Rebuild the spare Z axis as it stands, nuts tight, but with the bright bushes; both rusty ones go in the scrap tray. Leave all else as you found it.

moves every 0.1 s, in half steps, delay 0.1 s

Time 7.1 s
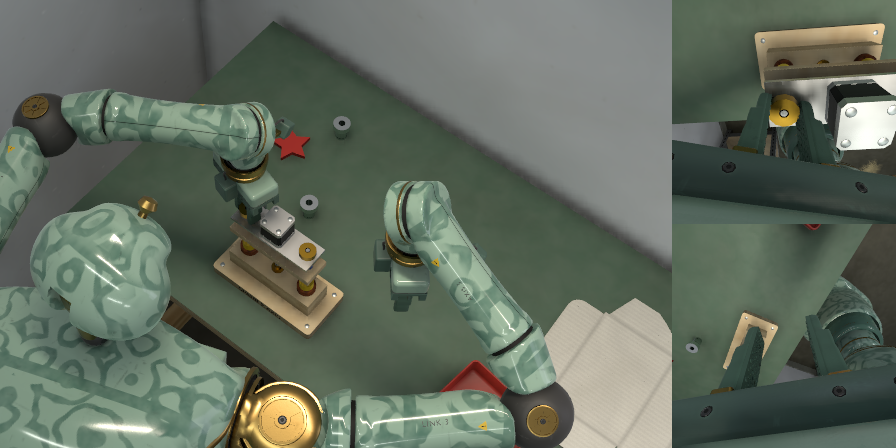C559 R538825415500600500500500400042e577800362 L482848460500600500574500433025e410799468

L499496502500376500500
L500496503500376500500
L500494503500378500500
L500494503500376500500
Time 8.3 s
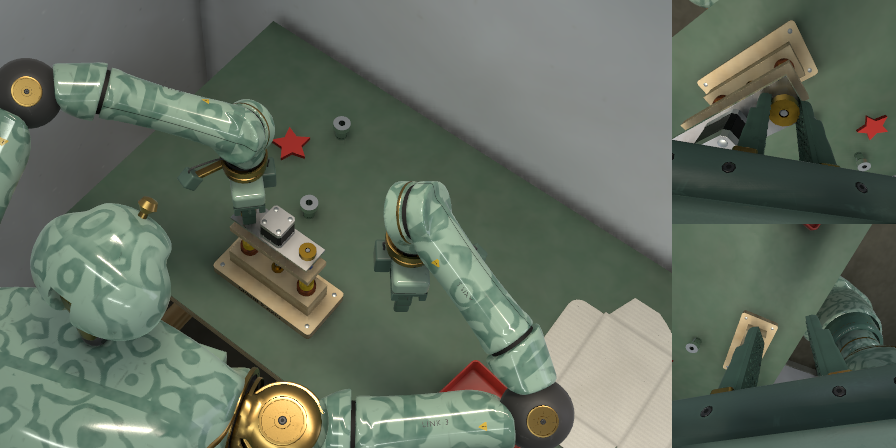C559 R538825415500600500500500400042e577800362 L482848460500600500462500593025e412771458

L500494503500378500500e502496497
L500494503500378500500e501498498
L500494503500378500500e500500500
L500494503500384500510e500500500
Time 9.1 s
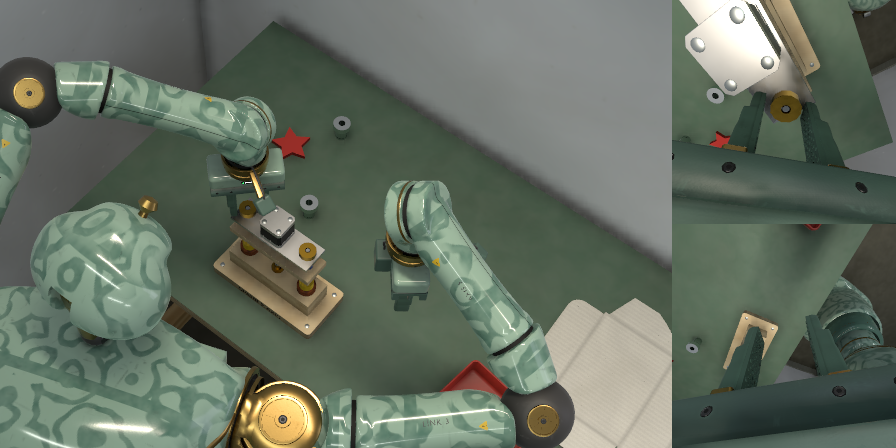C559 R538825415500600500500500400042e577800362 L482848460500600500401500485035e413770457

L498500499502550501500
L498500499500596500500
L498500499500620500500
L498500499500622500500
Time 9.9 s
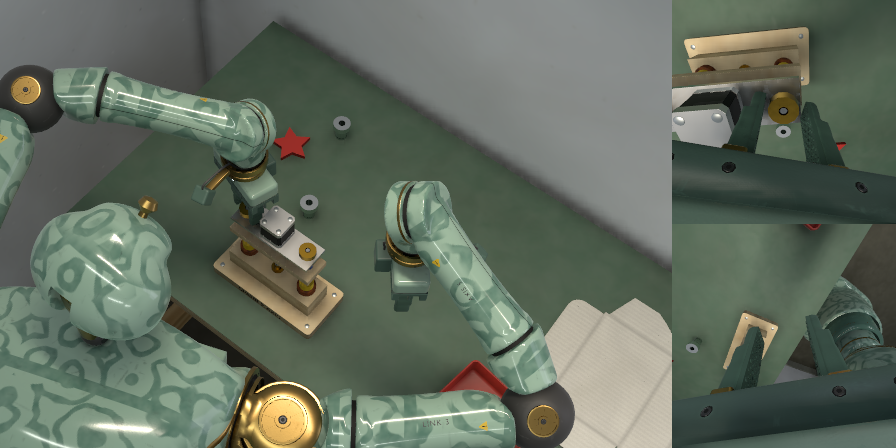C559 R538825415500600500500500400042e577800362 L482848460500600500465500594035e410787466

L498500499502622501500
L498500499502624501500
L500500497500624500500
L500500497500622500500
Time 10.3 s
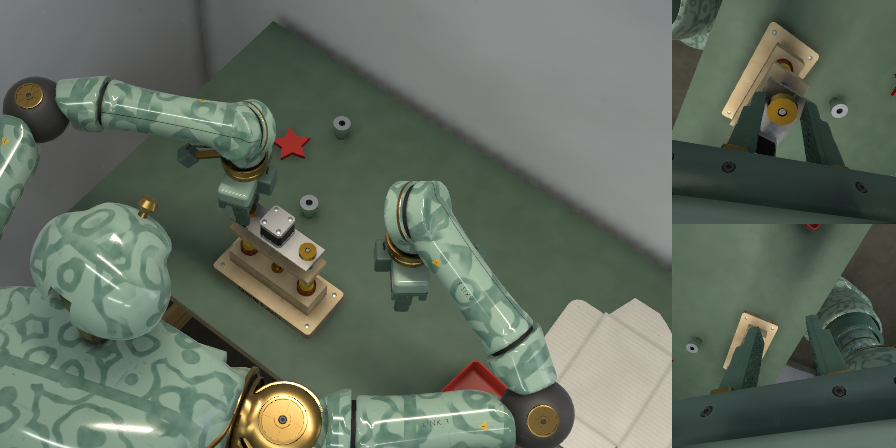C559 R538825415500600500500500400042e577800362 L482848460500600500551500586035e410797468

L498500499500622500500
L500500500502622501500
L501500498502622501500e511552498
L500500497500622500500
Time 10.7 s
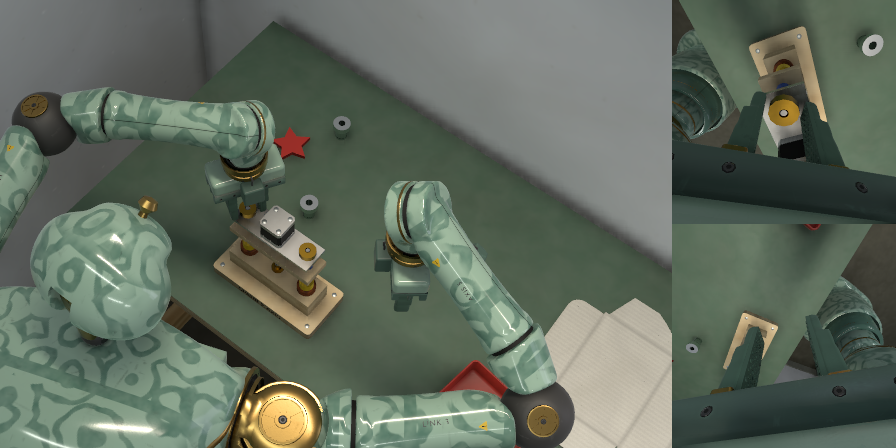C559 R538825415500600500500500400042e577800362 L482848460500600500599500514035e411806468

L498500499500624500500
L498498499500622500500
L500500497500622500500e506518495
L500500500500622500500e501502498
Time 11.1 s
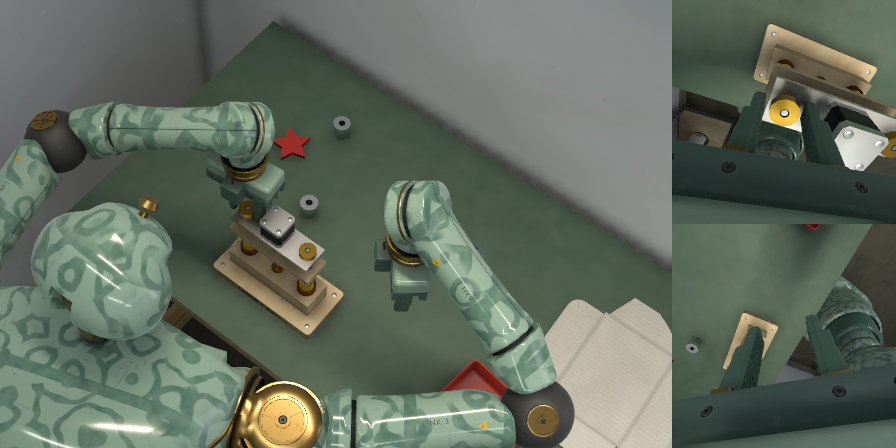C559 R538825415500600500500500400042e577801362 L482847460500600500580500440035e413813468

L500500500500624500500e500498500
L498500499500622500500e499496502
L498498499500622500500e500500500
L498498499500616500465
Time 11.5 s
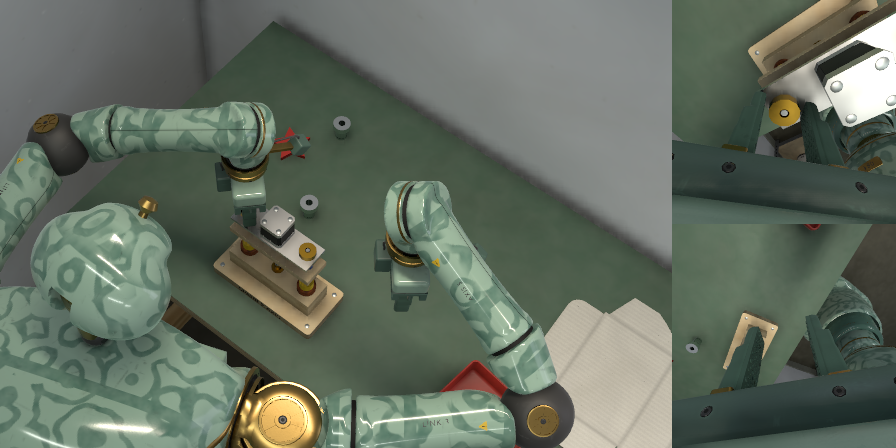C559 R538825415500600500500500400042e577800362 L482848460500600500493500400035e413814467

L500500497500574500500
L500500500500528500500
L500500500
L500500500500490500500
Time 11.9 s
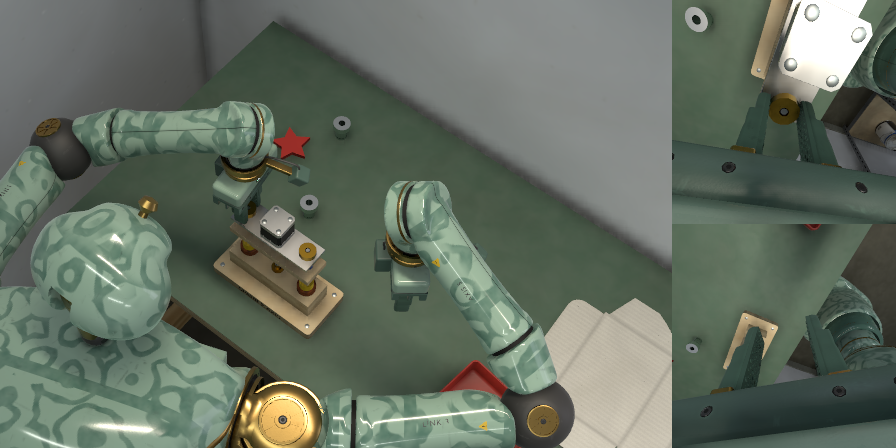C559 R538825415500600500500500400042e577800362 L482847460500600500450500413027e414816467

L500500500500450500500
L500500500500404500500
L500500500500382500500
L500500500500376500500
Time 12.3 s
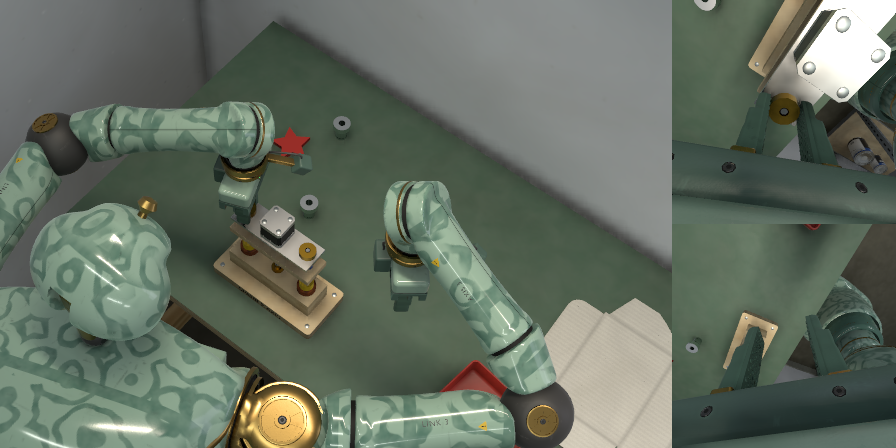C559 R538825415500600500500500400042e577800362 L482847460500600500494500400027e412810468

L500500500500376500500
L500500500502376501500
L502500501502378501500
L500498503500378500500
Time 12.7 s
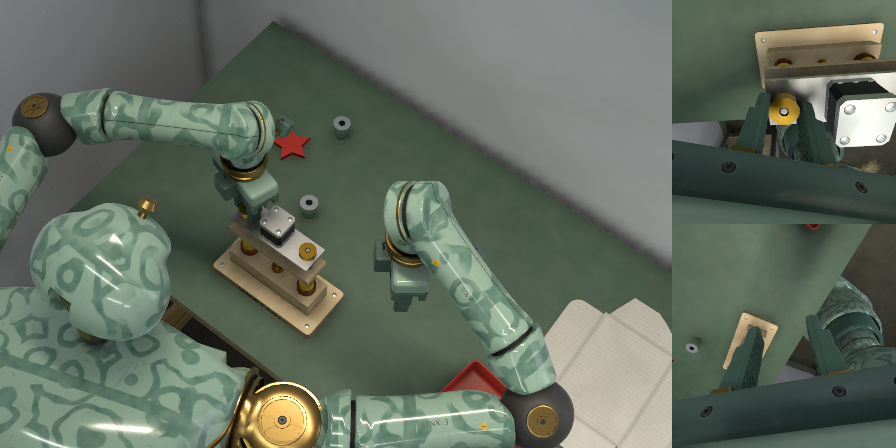C559 R538825415500600500500500400042e577800362 L482848460500600500566500425027e410802469

L500498503500378500500
L500498503500376500500
L500498503502376501500
L500498503502378501500
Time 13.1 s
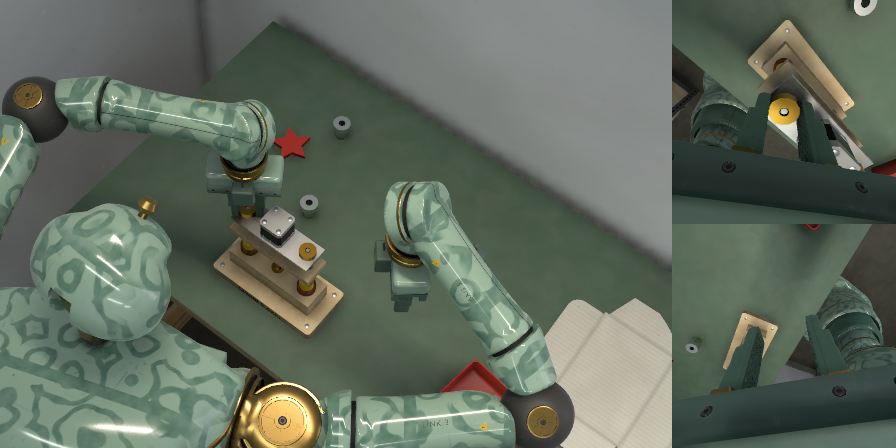C559 R538825415500600500500500400042e577800362 L482848460500600499599500516027e410789467

L500498503500378500500
L500498503500378500500
L500498503500376500500
L500498503500378500500
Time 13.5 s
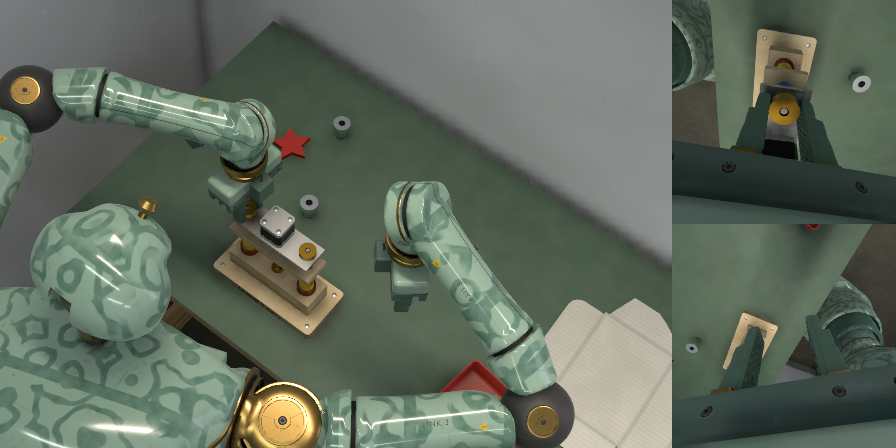C559 R538825415500600500500500400042e577800362 L482848460500600499549500587027e410779463

L500498503500378500500
L500496503500378500500e515448466
L500496503500378500500e511464476
L500496503500378500500e506490492
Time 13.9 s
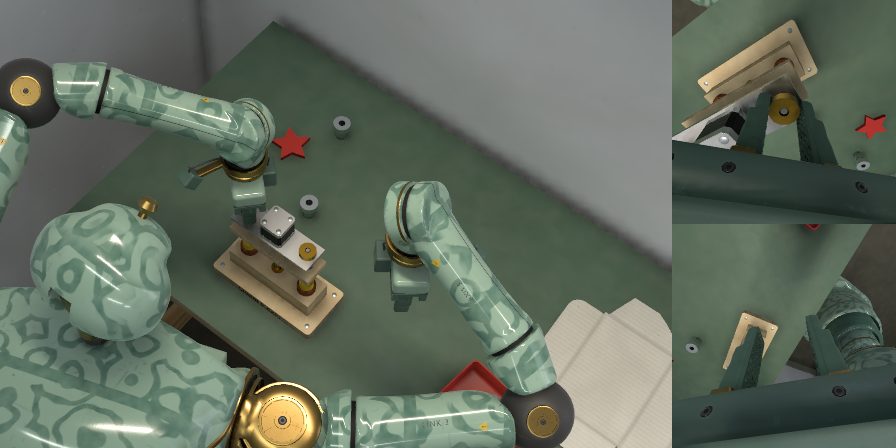C559 R538825415500600500500500400042e577800362 L482848460500600500473500596027e412772459

L500496503500376500500e501498498
L500496503500376500500e499502502
L502496501500378500500e500500500
L502496501500386500500e498498499
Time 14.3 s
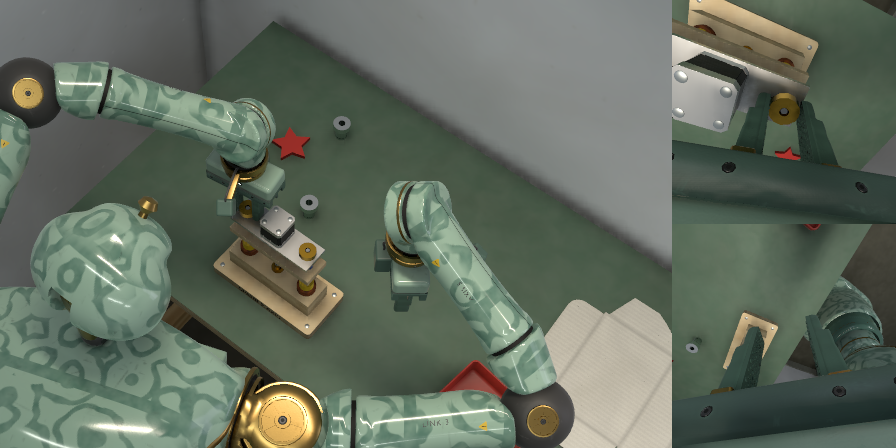C559 R538825415500600500500500400042e577800362 L482848460500600500404500528027e413770458

L502496501501426498500
hold
hold
hold
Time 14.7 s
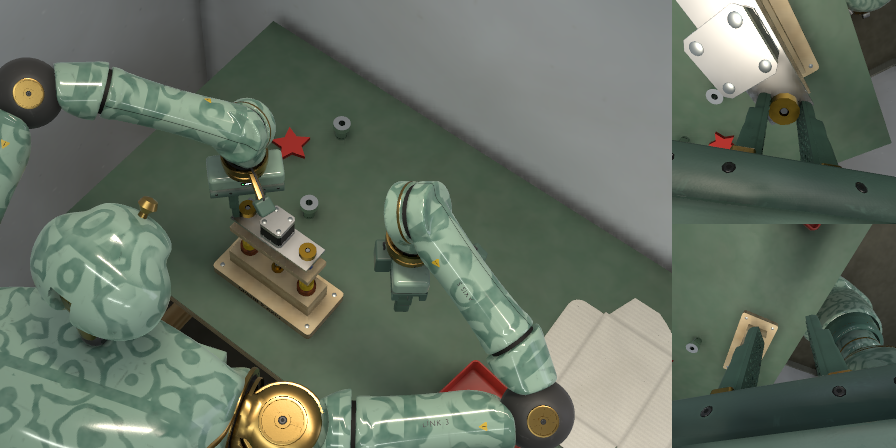C559 R538825415500600500500500400042e577800362 L481848460499600500401499485027e413769457

L502496501501500498510
L502496501501500498508
L500498500500502500500
hold
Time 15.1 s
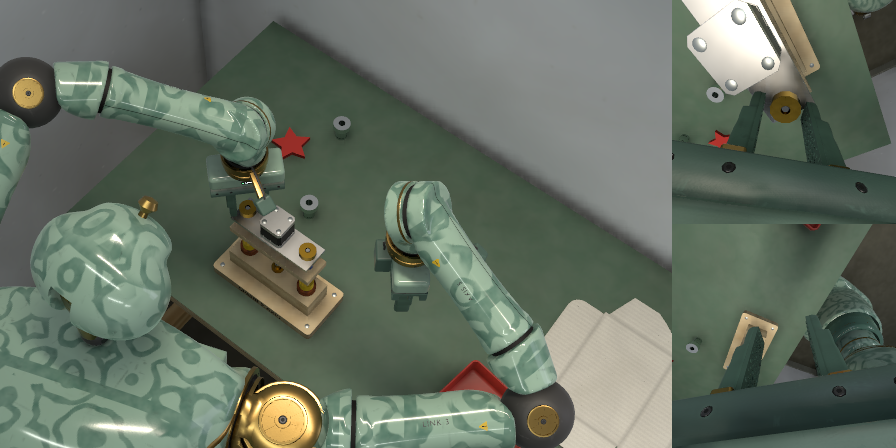C559 R538825415500600500500500400042e577800362 L482847460500600500401500484035e413769457

L500500497500528500500
L500500497500576500500
L498500499500610500500
L498500499500622500500
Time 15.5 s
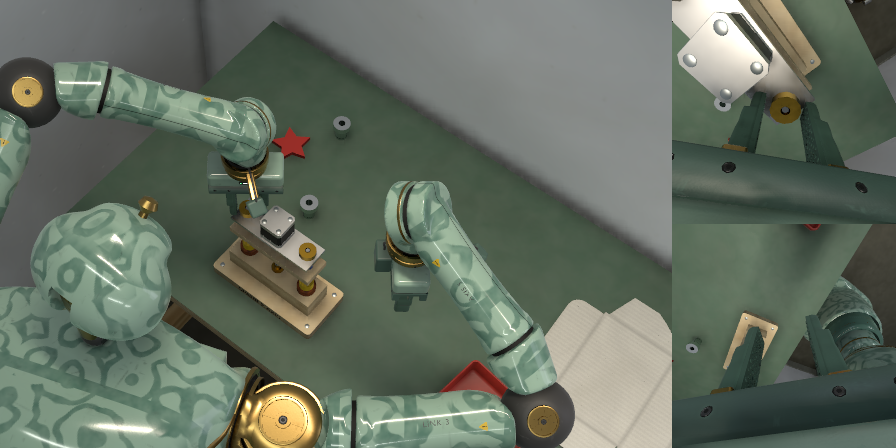C559 R538825415500600500500500400042e577800362 L482847460500600500402500520035e411775461

L498500499502622501500
L498500499502622501500
L500500497499622502500
L500500500499622502500
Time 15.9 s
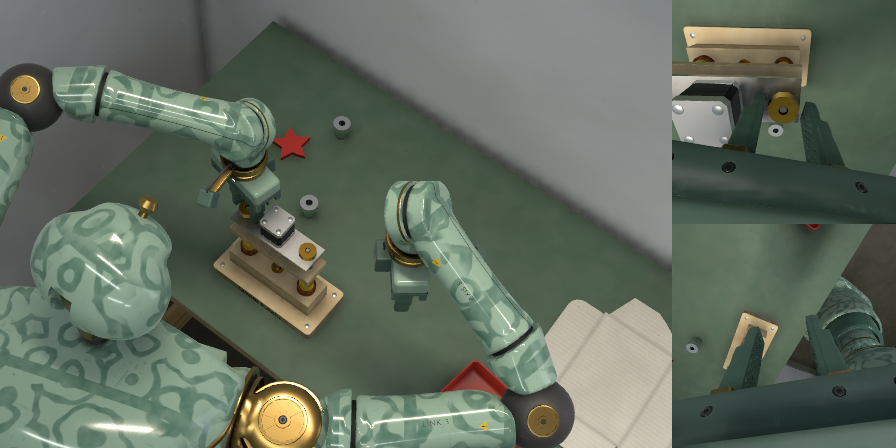C559 R538825415500600500500500400042e577800362 L482847460500600500454500589035e410785466

L500500500500622500500
L498500499500622500500
L498500499502624501500
L498500499502624501500
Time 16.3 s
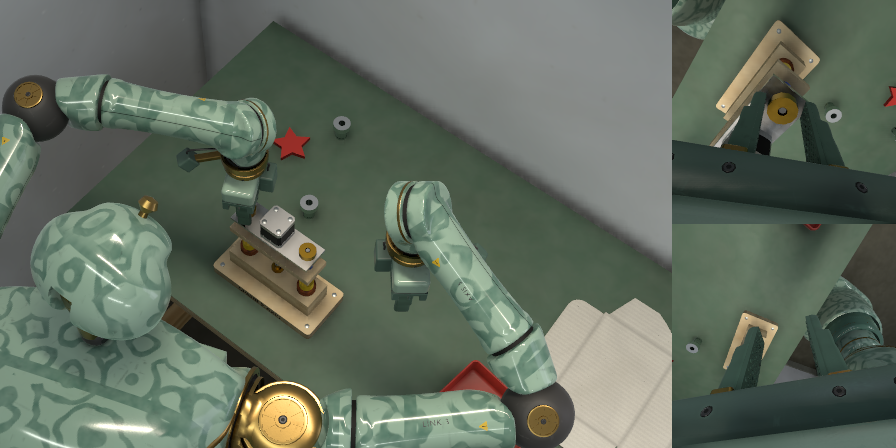C559 R538825415500600500500500400042e577800362 L482847460500600499530501595035e410793468

L500500497500622500500
L500500497500622500500
L500500497500622500500
L498500499500622500500e510552497
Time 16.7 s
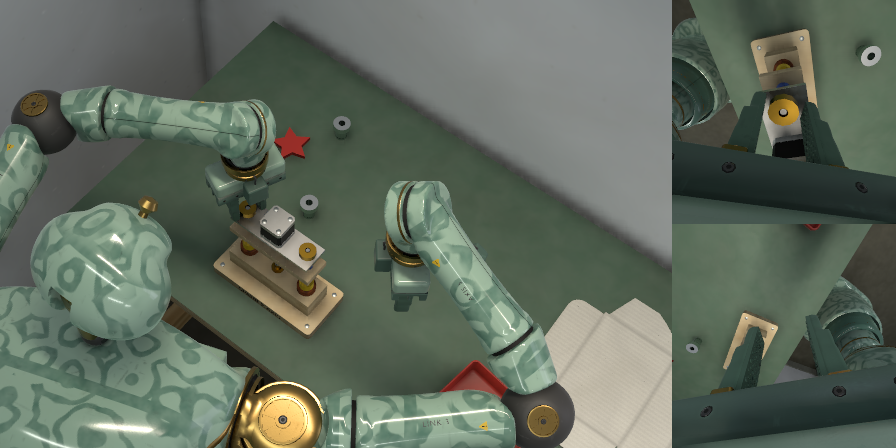C559 R538825415500600500500500400042e577800362 L482847460500600500593500536035e411802468

L500500500500624500500
L500502500500622500500
L500500497500622500500e508526496
L500500497500622500500e503508500
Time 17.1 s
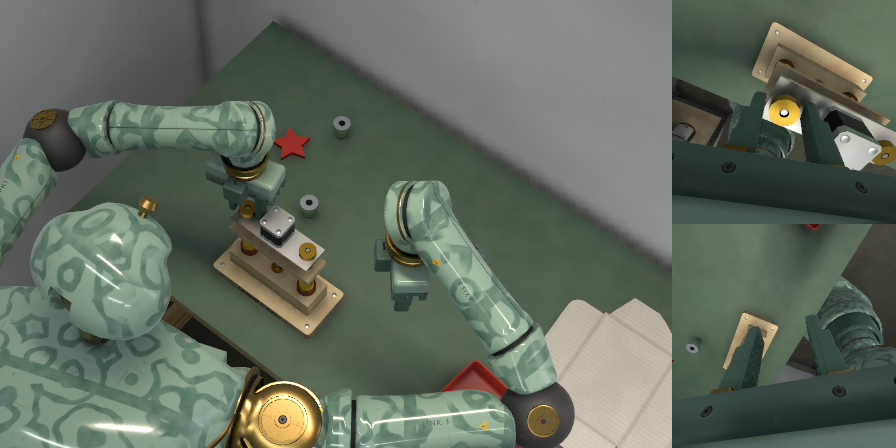C559 R538825415500600500500500400042e577800362 L482847460500600500586500450035e413812468

L498498499500624500500e500500500
L500498500500622500500e500498500
L500498500500622500500e500496500
L498500499500624500500e500506500
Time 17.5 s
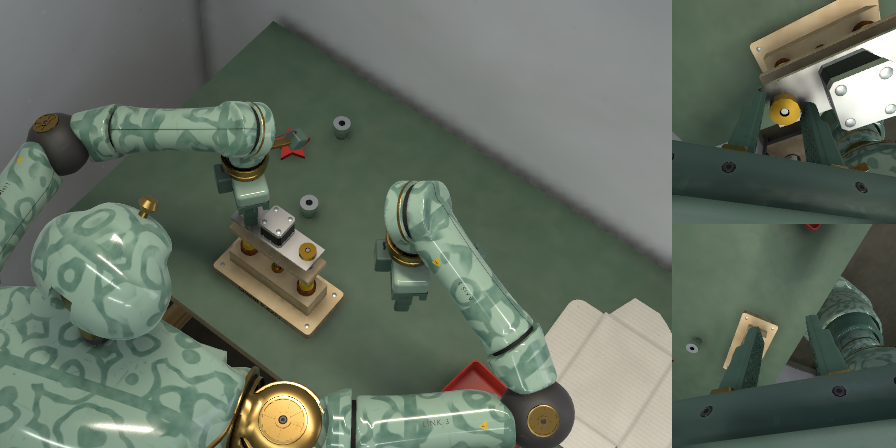C559 R538825415500600500500500400042e577800362 L482847460500600500504500400035e413813467

L498500499500596500465
L498500499500550500500
hold
hold
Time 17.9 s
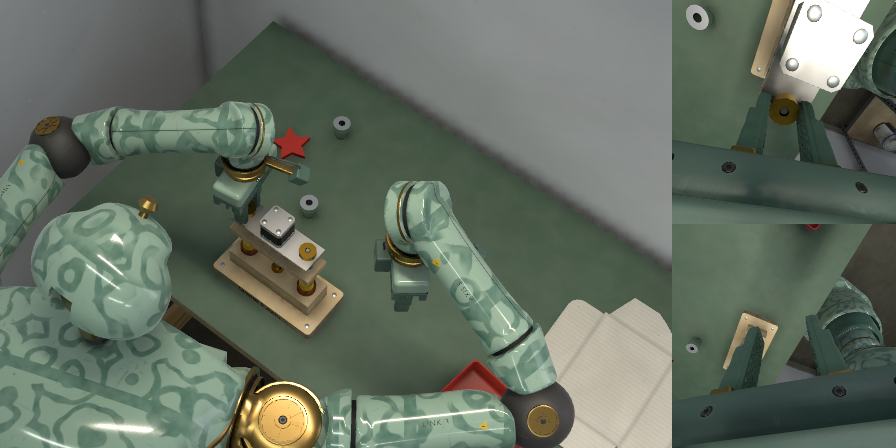C559 R538825415500600500500500400042e577801362 L482847460500600500450500413026e414815467

L500498500500472500500
L500498500500424500500
L500498500500390500500
L500498500501378498500
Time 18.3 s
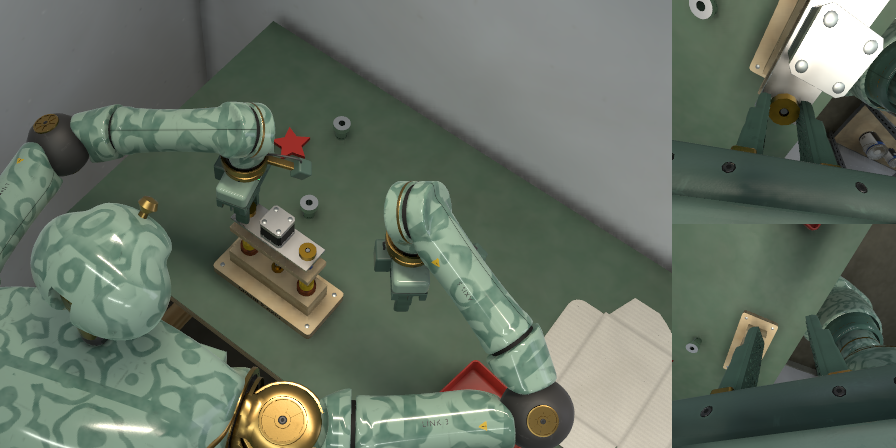C559 R538825415500600500500500400042e577800362 L482847460499600500473500404026e413813468

L500498500501376498500
L500498500500378500500
L500498500500378500500
L500498500500378500500e495456496
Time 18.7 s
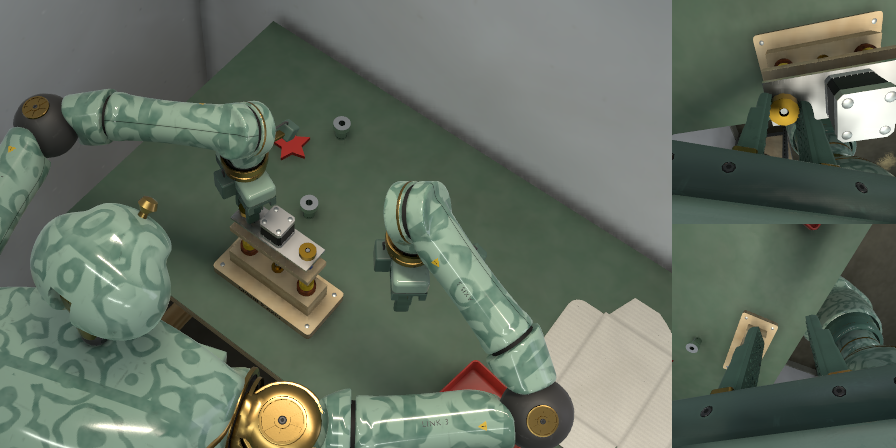C559 R538825415500600500500500400042e577801362 L482847460500600500566500425025e410800468

L500498503500376500500
L500498503500376500500
L500496503500378500500
L500496503500378500500
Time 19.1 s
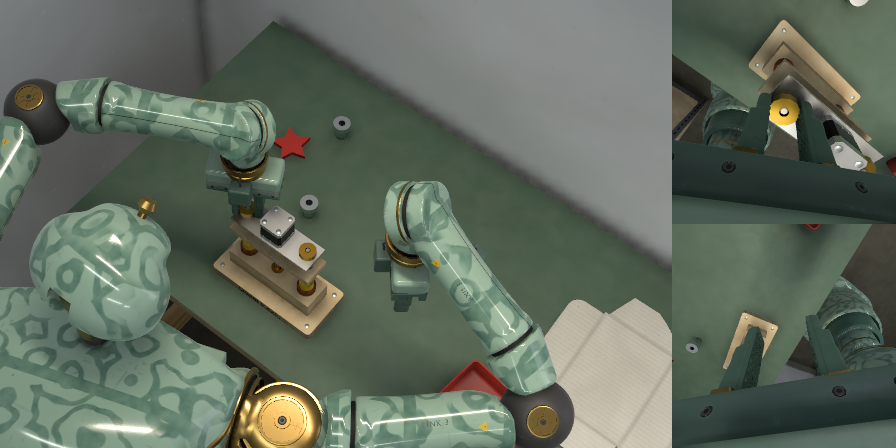C559 R538825415500600500500500400042e577800362 L482847460500600499600500505025e410790467

L500496503500376500500
L500496503502376501500
L500496503502376501500
L500496503500378500500
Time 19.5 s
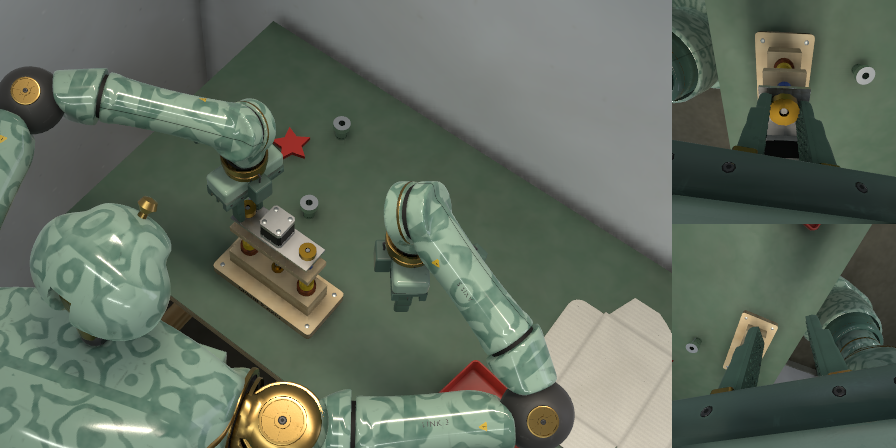C559 R538825415500600500500500400042e577800362 L482847460500600499567501574025e410783465

L500496503500378500500
L500496503500378500500e512444467
L500496503500378500500e510458473
L500496503500378500500e505480486
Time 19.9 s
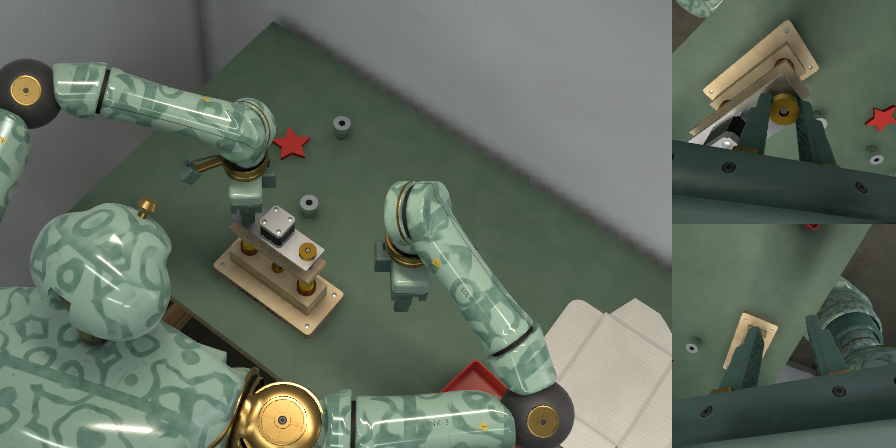C559 R538825415500600500500500400042e577800362 L482848460500600499473501596025e412771458

L500496503501376498500e498496499
L500496503501376498500e501498498
L500496503500378500500e501498498
L502496501500378500500e498498499
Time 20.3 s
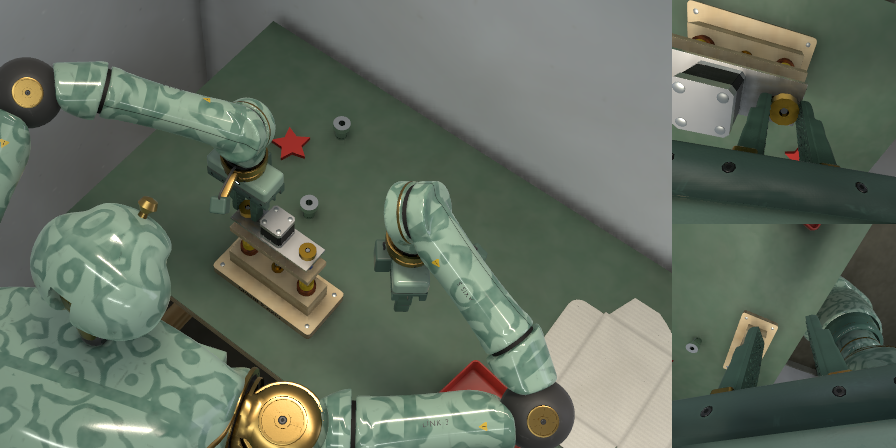C559 R538825415500600500500500400042e577800362 L482848460500600500413500549025e413770458

L502496501501404498510e501498498
L502496501501450498500
hold
hold
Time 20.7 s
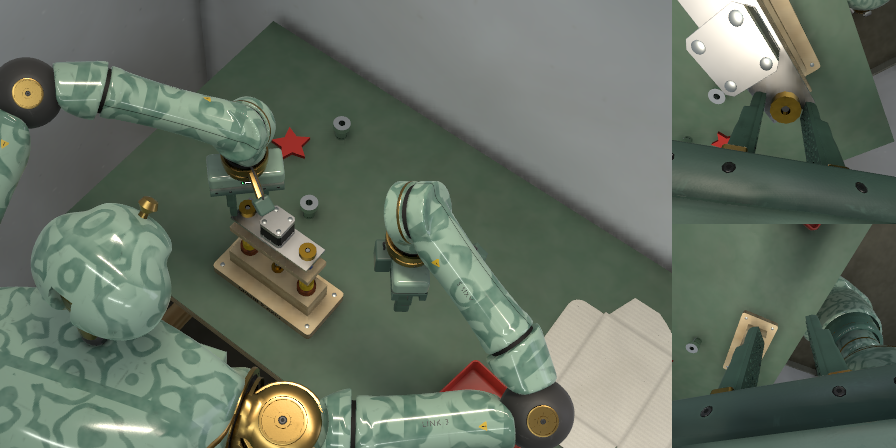C559 R538825415500600500500500400042e577801362 L482847460500600500401500484035e413769457

L498498499500528500500
L498500499500576500500
L498500499499610502500
L498500499500622503500
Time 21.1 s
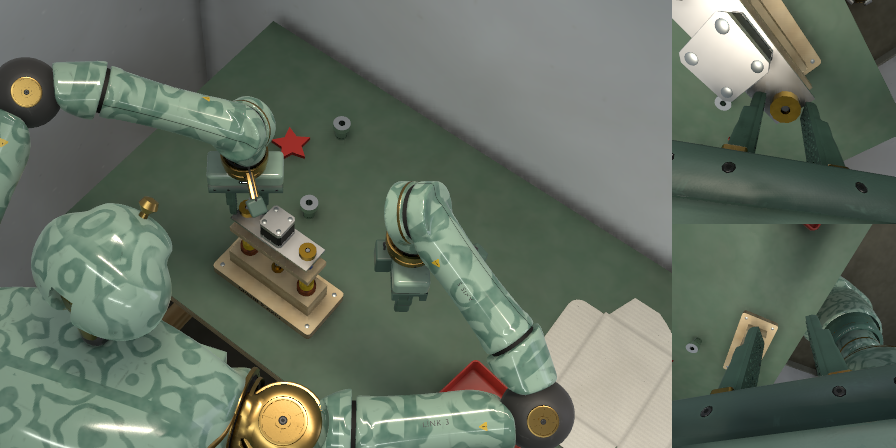C559 R538825415500600500500500400042e577801362 L482847460500600500402500520035e411775461

L498500499502622501500
L498500499500624500500
L500500500500624500500
L500500500500622500500
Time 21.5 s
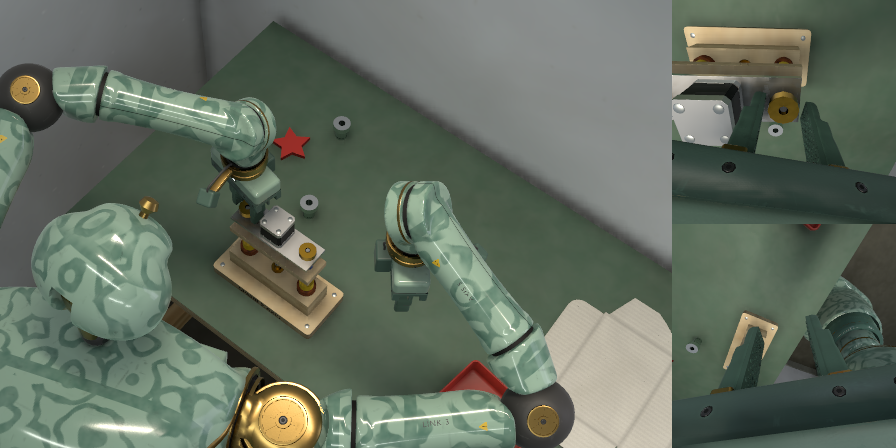C559 R538825415500600500500500400042e577801362 L482847460500600500454500589035e410785466

L498500499500622500500
L500500497502622501500
L500500497502622501500
L500500497500622500500
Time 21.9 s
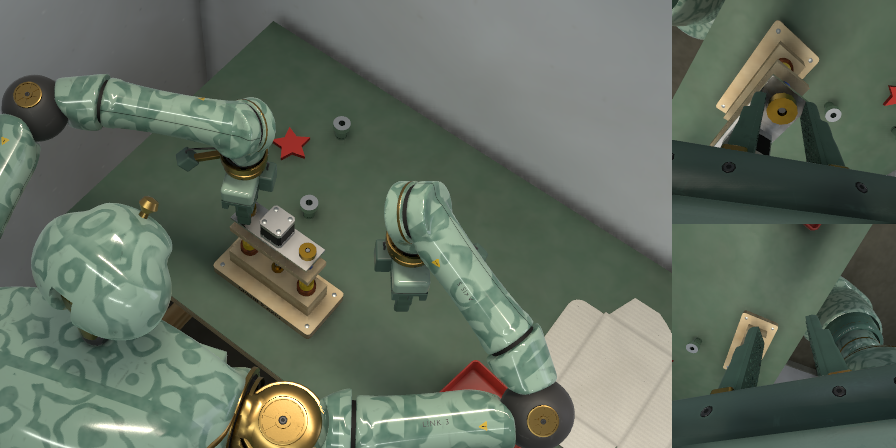C559 R538825415500600500500500400042e577801362 L482847460500600500530500595035e410793468

L498500499500624500500
L498500499500624500500
L500500497500622500500
L501500498502622501500e511550496
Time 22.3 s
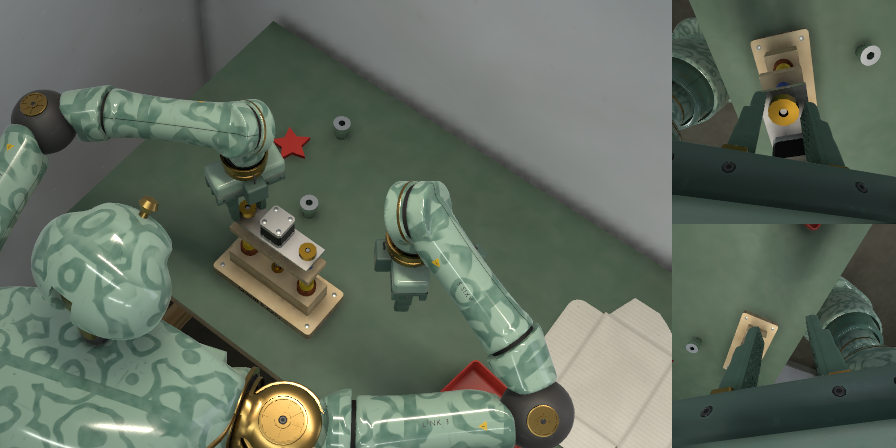C559 R538825415500600500500500400042e577801362 L482847460500600499597500525035e411805469

L500500500502622501500
L498500499500624500500
L498500499500622500500e504522498
L498500499500622500500e501508498
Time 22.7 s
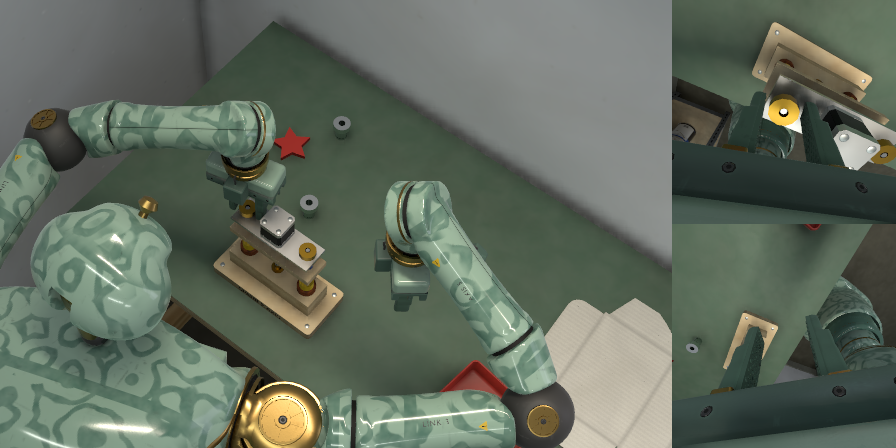C559 R538825415500600500500500400042e577800362 L482847460500600500580500440035e413813468

L500500500500622500500e500498500
L501498498500622500500e500500500
L498500499500624500500e500500500
L498498499500624500500
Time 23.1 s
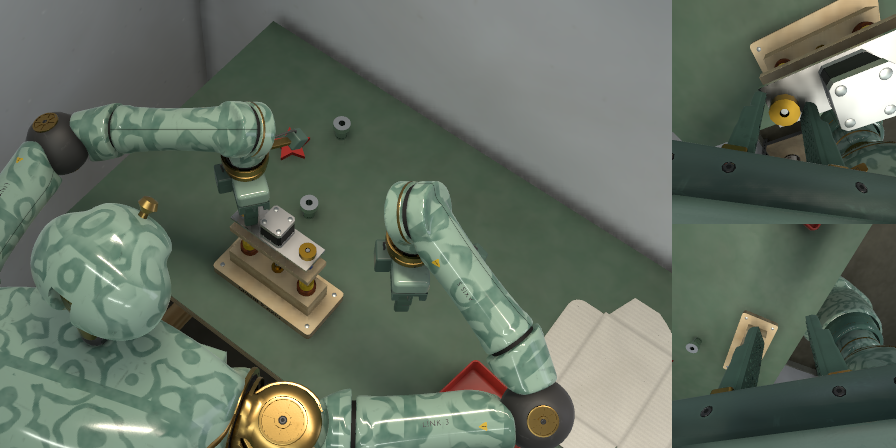C559 R538825415500600500500500400042e577801362 L482847460500600500515500401035e413813467

L498498499500596500500e502516497
L500500497500548500500
L500500500500514500500
hold
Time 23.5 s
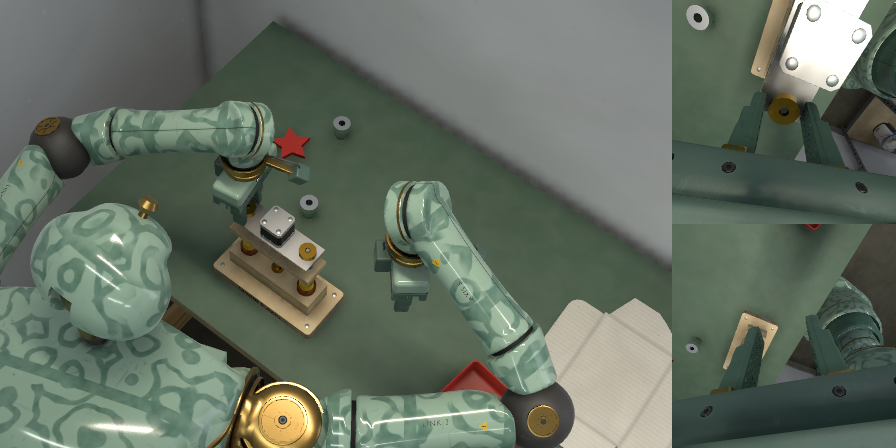C559 R538825415500600500500500400042e577800362 L482847460500600500451500413035e414815467

hold
L500498497500498500465
hold
L500500500500500500500
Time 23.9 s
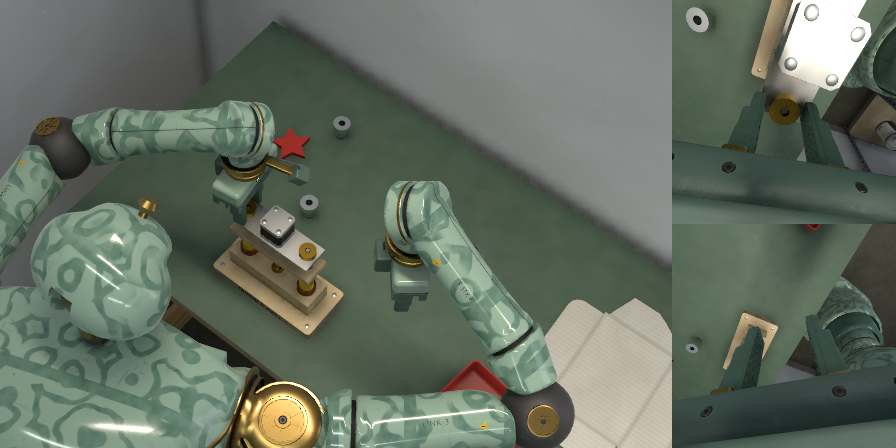C559 R538825415500600500500500400042e577800362 L482847460500600500451500413027e414815467

hold
L500498500500474500500
L500498500500426500500
L500498500500390500500
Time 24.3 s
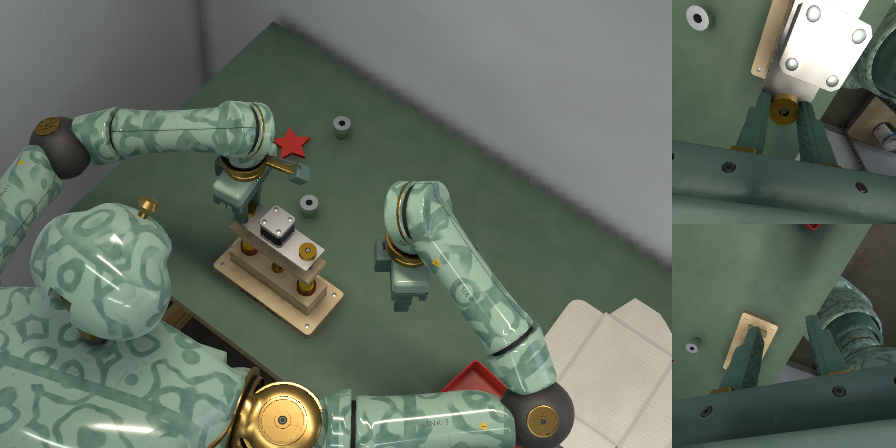C559 R538825415500600500500500400042e577800362 L482847460500600500457500410026e414815467

L500498500500378500500
L500498500500376500500
L500498500500376500500
L500498500500378500500e493456500
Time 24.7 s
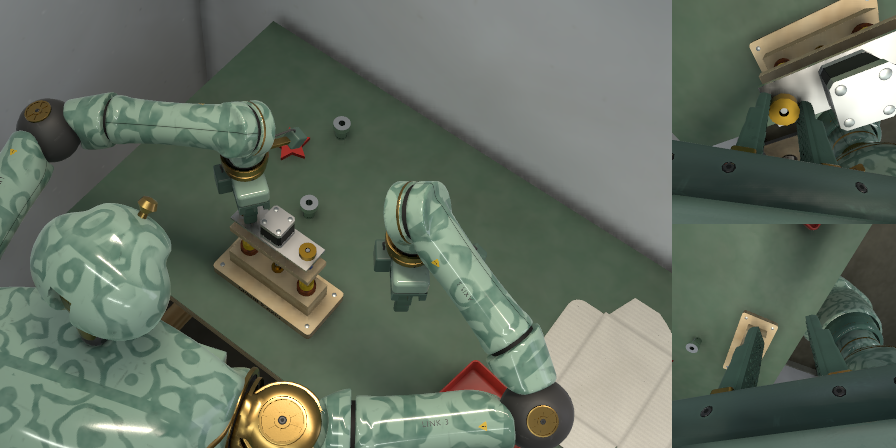C559 R538825415500600500500500400042e577800362 L482847460500600499538500408026e411805468

L500498500500378500500
L500498500500378500500
L502498501500378500500
L502496501500376500500
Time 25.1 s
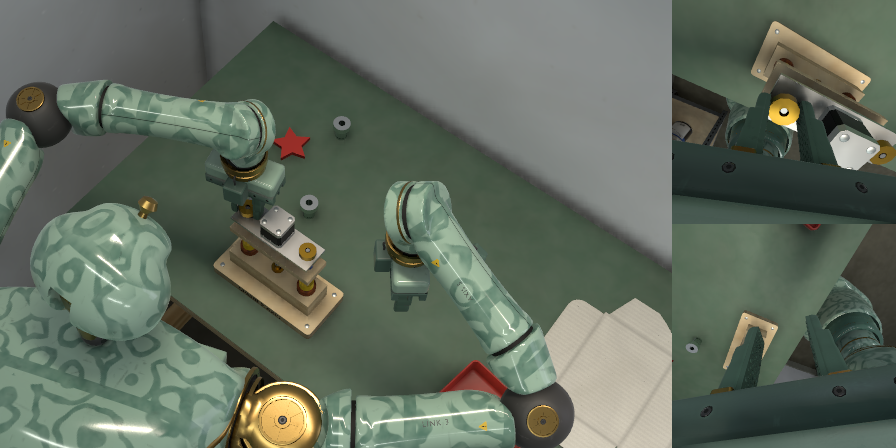C559 R538825415500600500500500400042e577800362 L482847460500600499598500483026e410793468

L502496501500376500500
L502496501500378500500
L502496501500378500500
L502496501500378500500
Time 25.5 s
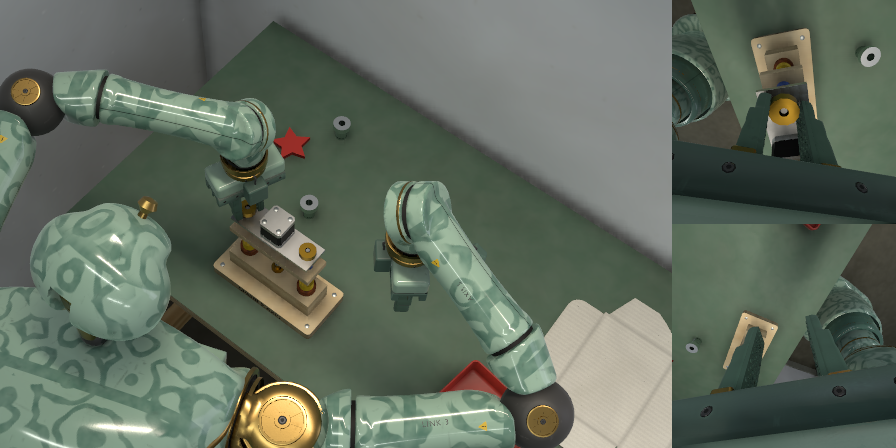C559 R538825415500600500500500400042e577800362 L482847460500600499575500566026e410783465

L502496501500376500500
L502496501500376500500e512446471
L502496501500378500500
L502496501500378500500e511464476
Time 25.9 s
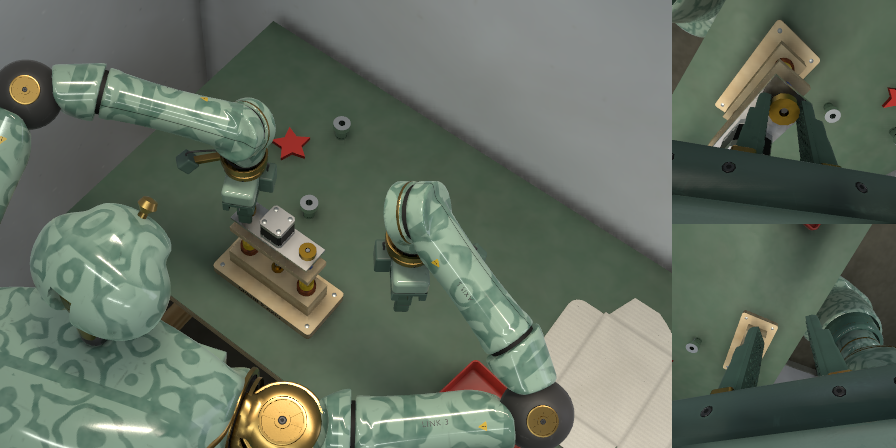C559 R538825415500600500500500400042e577800362 L482847460500600499495501600026e412772459

L502496501500378500500e508482486
L502496501500378500500e501494496
L502496501501376498500e497498500
L502496501501376498500e500500500
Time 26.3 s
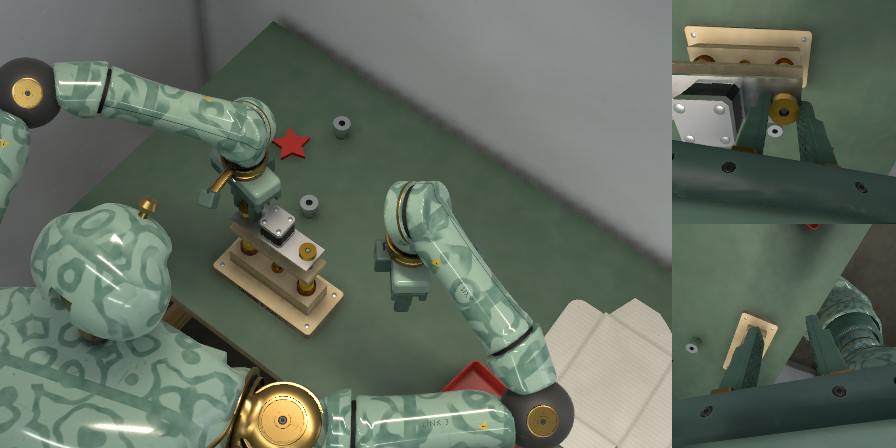C559 R538825415500600500500500400042e577800362 L482847460499600500426500567026e413770458

L502496501500376500500e498498499
L502496501498404499510
L502496501501452498509e502496497
hold
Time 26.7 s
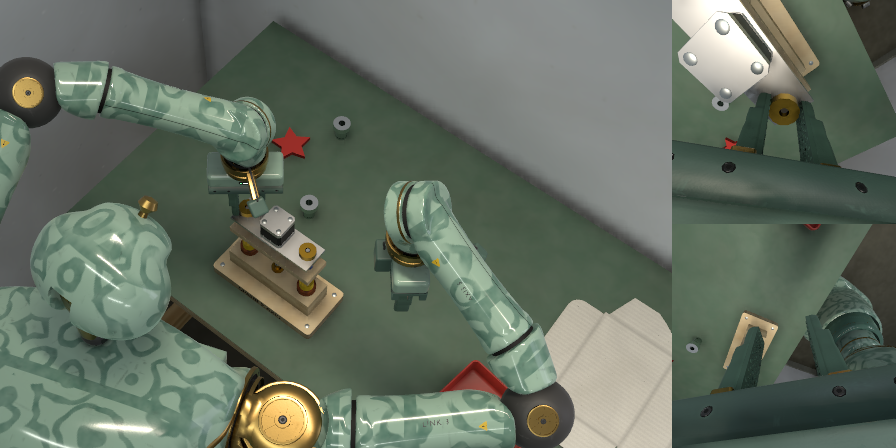C559 R538825415500600500500500400042e577800362 L482847460500600499400500490034e413769457

L501498498500500500500
L498498499500528500500
L497500498500576500500
L498500499500610500500
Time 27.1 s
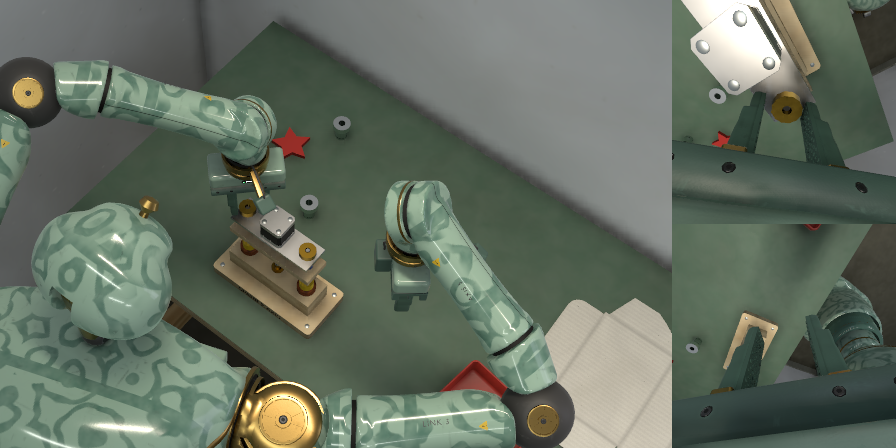C559 R538825415500600500500500400042e577801362 L482847460500600500400500492035e413770458

L500500500500622500500
L498500499502622501500
L498500499502622501500
L500500497499622502500
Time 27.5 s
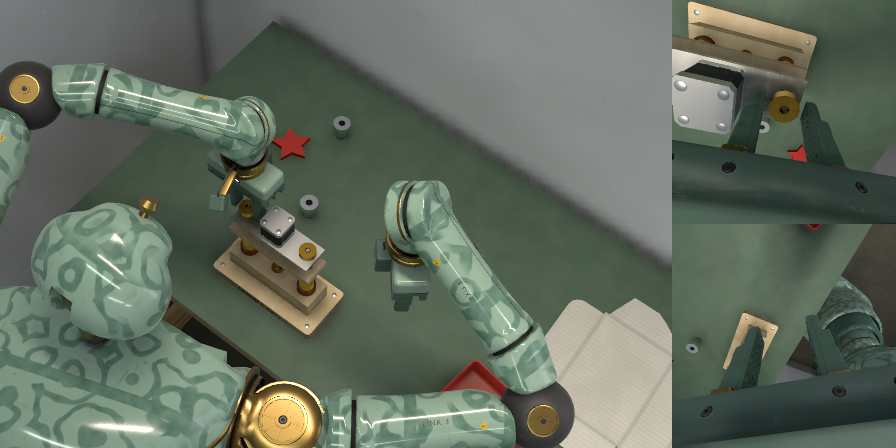C559 R538825415500600500500500400042e577801362 L482847460500600500435500576035e410782465

L500500500499624502500
L498500499500622500500
L498500499500622500500
L500500497502622501500
